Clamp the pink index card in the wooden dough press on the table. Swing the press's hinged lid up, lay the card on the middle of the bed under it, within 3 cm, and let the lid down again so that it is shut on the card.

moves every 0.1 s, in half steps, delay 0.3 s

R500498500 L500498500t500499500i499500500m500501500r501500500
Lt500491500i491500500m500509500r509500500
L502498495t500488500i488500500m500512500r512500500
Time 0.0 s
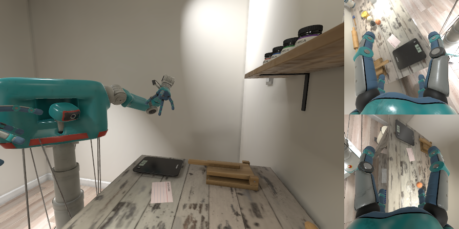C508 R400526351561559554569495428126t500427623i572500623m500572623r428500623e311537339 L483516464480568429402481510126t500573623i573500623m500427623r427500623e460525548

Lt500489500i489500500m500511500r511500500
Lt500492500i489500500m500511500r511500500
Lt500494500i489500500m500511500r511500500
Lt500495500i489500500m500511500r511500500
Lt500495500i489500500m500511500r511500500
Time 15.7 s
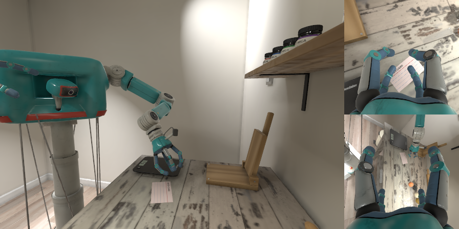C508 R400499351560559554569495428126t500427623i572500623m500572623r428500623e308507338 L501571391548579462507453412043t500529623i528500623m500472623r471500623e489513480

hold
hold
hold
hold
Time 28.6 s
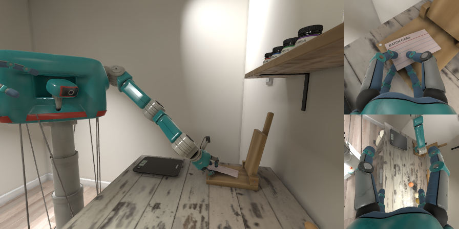C508 R400499351560559554569495428126t500427623i572500623m500572623r428500623e309507338 L546580420561565546579446472033t500524623i523500624m500478623r478500624e476521452

L499502503479502529500m500495502
L498498501478500527500t500503500i502500500m500492501r492500501
L487480494484500521500m500491502r491500501
L481458488493500509500i502500500m500495501r492500501
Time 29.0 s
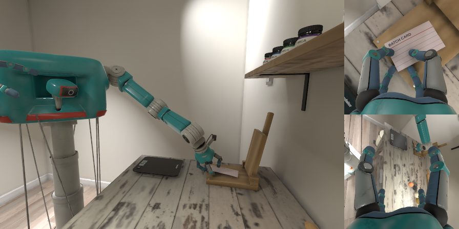C508 R400499351560559554569495428126t500427623i572500623m500572623r428500623e309507338 L546581420544583534590461479043t500529623i529500623m500472622r473500622e480519458

L477444485500500500500m500501500r499500500
L478446487504500494500m500503500r503500500e501502502
L486466492
hold
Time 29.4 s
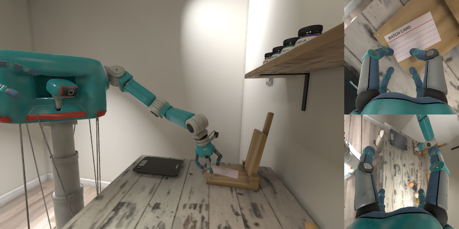C508 R400499351560559554569496428126t500427623i572500623m500572623r428500623e309507338 L543576418534591525594470482053t500532623i531500623m500465623r465500623e483518462

hold
hold
L511480502495502493500t500505500i505500500m500496500r496500500
L524462502490506485500t500508500i509500500m500492500r492500500
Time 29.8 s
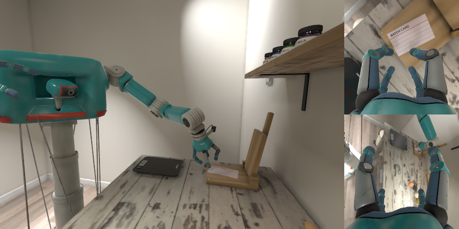C508 R400499351560559554569496428126t500427623i572500623m500572623r428500623e309507338 L540571416536589527593468481050t500532623i531500623m500468623r468500623e483518463

L536448504485508478500m500493500
L544440505483510472500i505500500
L546436504481510471500
L546436502481510471500
